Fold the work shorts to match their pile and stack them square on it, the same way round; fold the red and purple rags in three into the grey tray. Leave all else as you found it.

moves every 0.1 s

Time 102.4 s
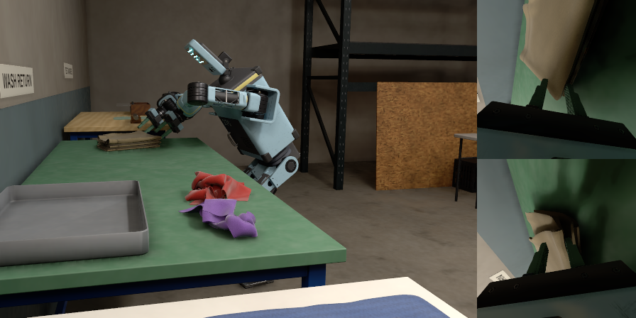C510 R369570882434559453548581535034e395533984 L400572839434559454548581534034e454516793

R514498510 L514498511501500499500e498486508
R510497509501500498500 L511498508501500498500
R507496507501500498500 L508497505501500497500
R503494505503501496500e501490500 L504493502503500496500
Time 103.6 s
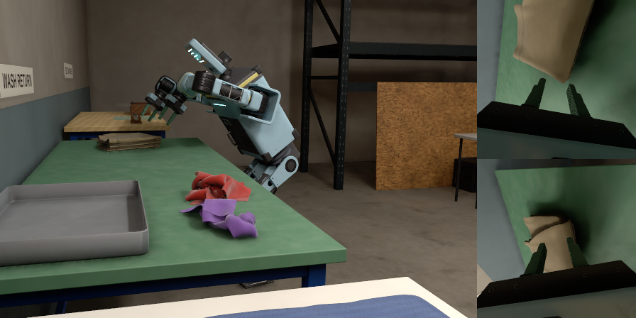C510 R374553889451581468568558545040e395519983 L405554841451581468568559544043e462505787

R495477498503502495505 L495477491503502494500
R491478497503502495500 L491478489503502495500
R488478496503502495500e499483486 L487477487503502495505
R487478495503502495500e499483485 L485478486503503495500
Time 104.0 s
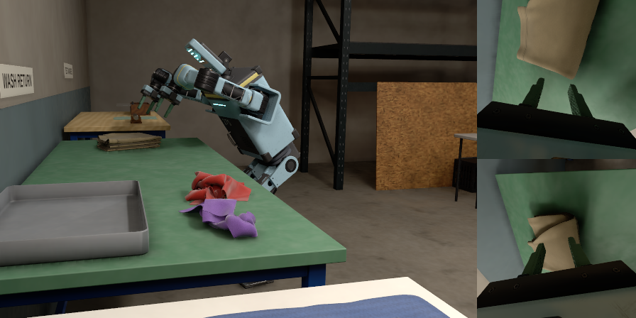C510 R370543888457586473574550545045e394513977 L402544836457586474574551545048e465502784

R487479496503503495505e498488485 L486480486503503495500
R488483496503503495500 L487483488503502495500
R490489496503502496500 L489488491503502496500
R494494498502501498500 L493494495
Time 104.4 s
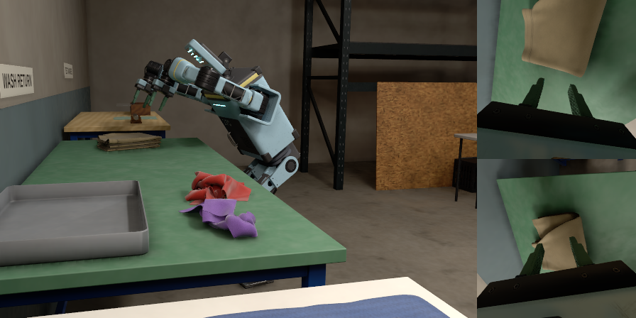C510 R365535886463590478579543545050e393508971 L396537831462590479579543544048e465501784

L498498498500500499503
R500499500
hold
hold
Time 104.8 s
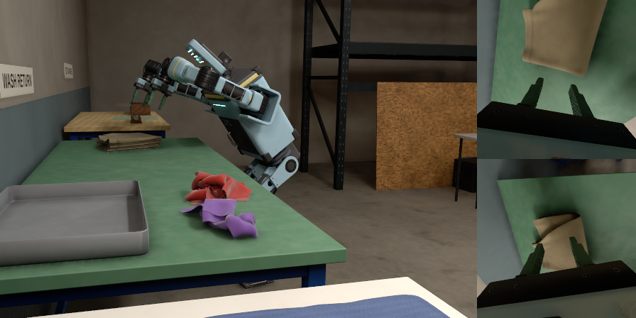C510 R365535886463591479579542545050e393508970 L396537830463591479579542544051e465501784

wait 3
B500501500
B500502500
B500504500
B500505499
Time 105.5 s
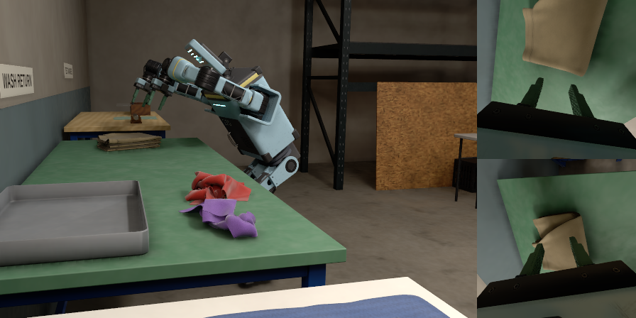C510 R365535885463591479579542545050e393508969 L396537830463591479579542544051e466501784

B500506499
B500508499
B501510499
B501511499
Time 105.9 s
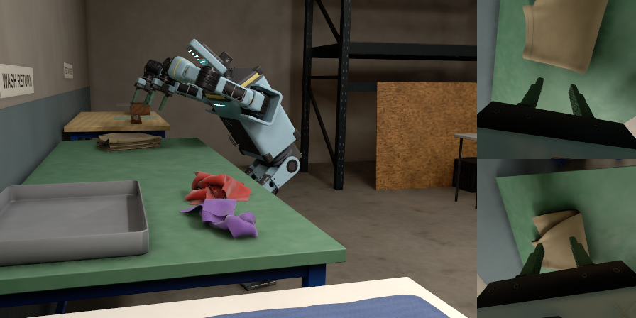C510 R366535883463591479579542544050e395508967 L397536827463591479579542544051e466501781

B500512499
B500513499
B500515498
B501516498
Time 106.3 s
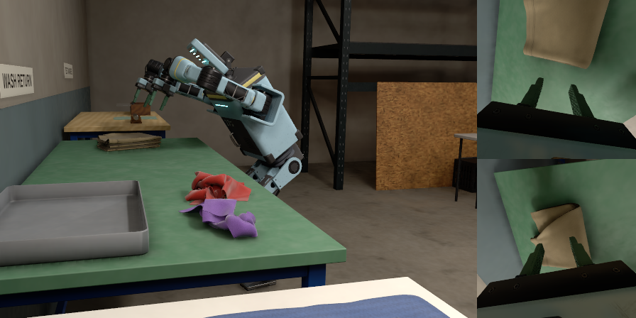C510 R369535878463591479579542544050e397508962 L399536823463591479579542544051e468501776

B501517498
B500519498
B500521498
B501522498
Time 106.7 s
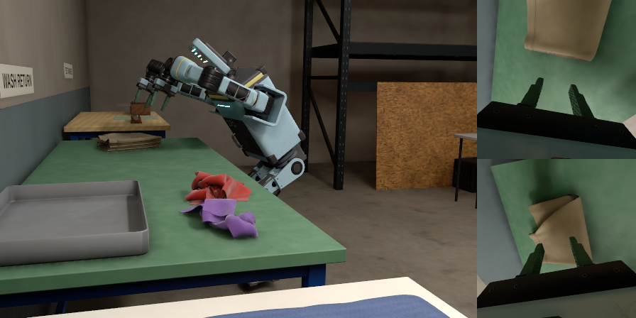C510 R372535871463591479580542543050e401508955 L402537816463591480580542543051e471501769

B501522497
B500523497
B500525497
B501526497
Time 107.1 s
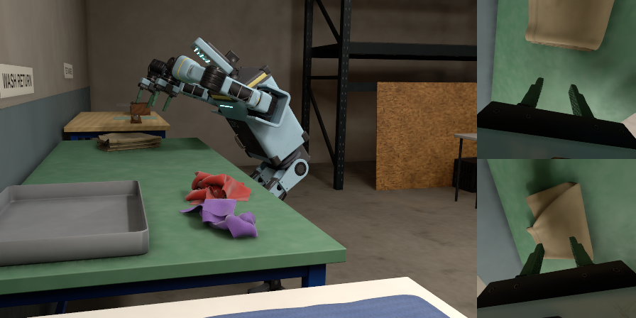C510 R375535864463591480580542543050e405508947 L405536808463591480580542542051e474501760

B501528497
B501529497
B501530497
B501530497
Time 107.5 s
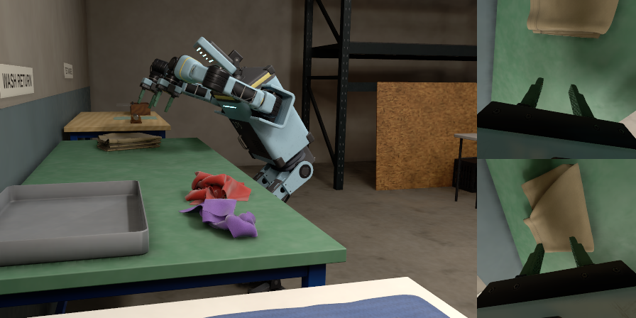C510 R380535853463591480580542542050e411508937 L409537797463591480580542542051e477501749

B501531497
B501532496
B501534496
B500535496
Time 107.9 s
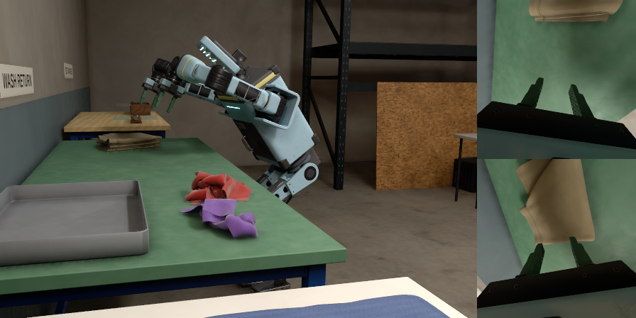C510 R385535842463591481581542541050e417508925 L413537786462591481581542541051e481501737

B500535496
B501535496
B501536496
B501537496
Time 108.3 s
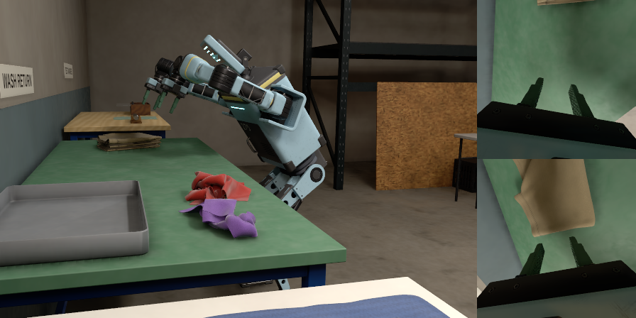C510 R390535831462591481581542540050e423508913 L418536775462591481581542540051e485501723

B501538496
B501539496
B501539496
B501540496
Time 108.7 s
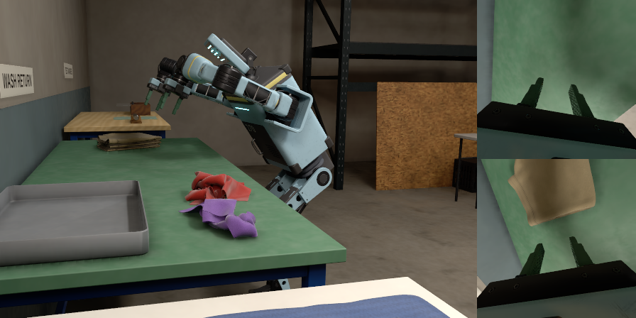C510 R396535818462591481582542539050e430508898 L423537761462591482582542539051e490501708

B501540496
B501541495
B502541495
B502541495
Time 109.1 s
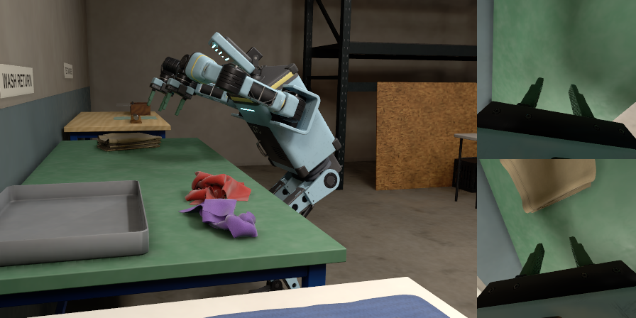C510 R402535802462591482582542538050e437508884 L429536744462591482582542538051e494501692

B501541496
B501541496
B501542495
B501542495
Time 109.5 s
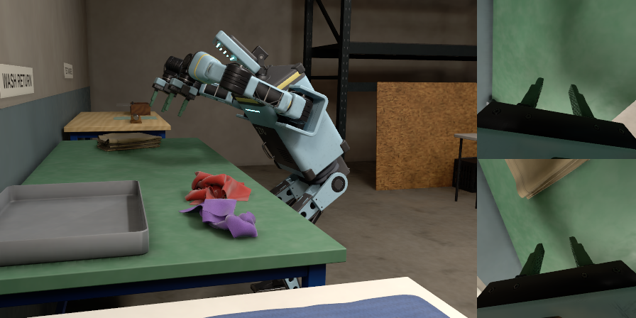C510 R408535787461591483583542537050e444508868 L433536729461591483583542537051e498501676

B501542495
B501542496
B501542496
B501541496
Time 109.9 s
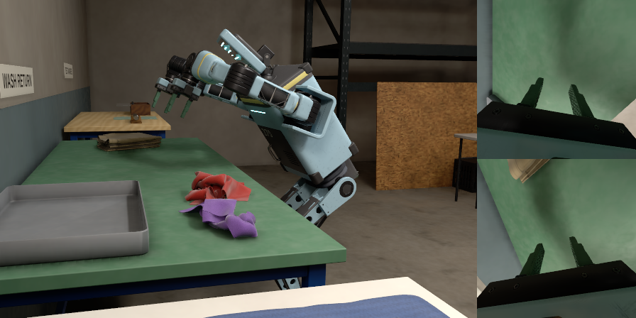C510 R413535771461591483583542536050e450508853 L438537713461591483583542536051e503501660

B501541495
B501541495
B501541495
B501541496
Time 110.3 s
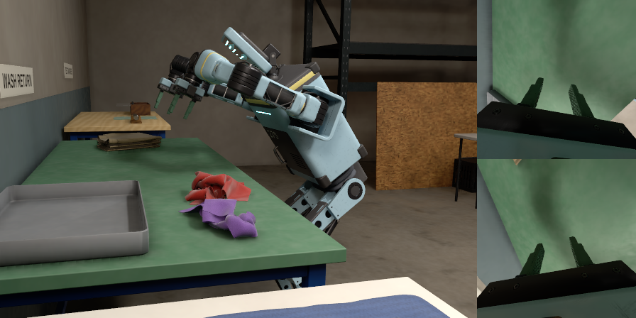C510 R419535757461591484584542535050e457508837 L443537698461591484584542534051e506501644

B501541496
B502541496
B502540495
B501539495
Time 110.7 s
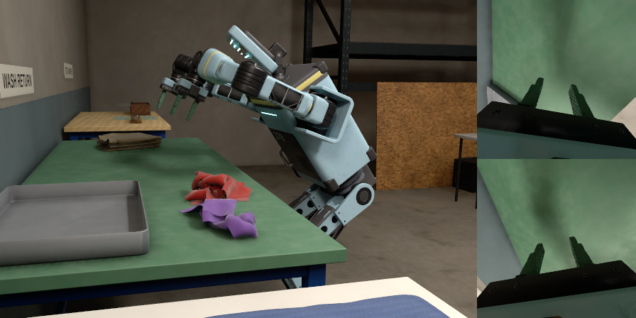C510 R424535742461591484584542534050e463508822 L447537683461591484584542533051e510501628

B501538496
B501538496
B501538496
B501537496
